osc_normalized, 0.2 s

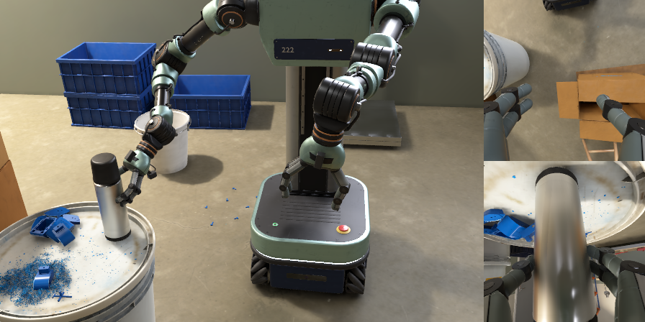R 451 -541 543, 71 -43 -56, 53 85 2, 65, tips 0 -45 145, 12 36 147, -12 38 147. L 662 30 722, -7 -18 -98, 15 97 -19, 89, tips 0 54 145, 12 -53 147, -12 -53 147. Camera 1559 72 1317, -85 -18 -49, -18 98 -4

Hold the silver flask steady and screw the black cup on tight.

[0.001, 0.000, -0.005, 0.000, 0.000, 0.000, 0.17, 0.000, -0.135, 0.021, 0.000, 0.093, 0.016, 0.000, 0.124, 0.033, 0.000, 0.000, 0.000, 0.000, 0.000, 0.000, -0.43, 0.000, 0.000, 0.000, 0.000, 0.000, 0.000, 0.000, 0.000, 0.000]
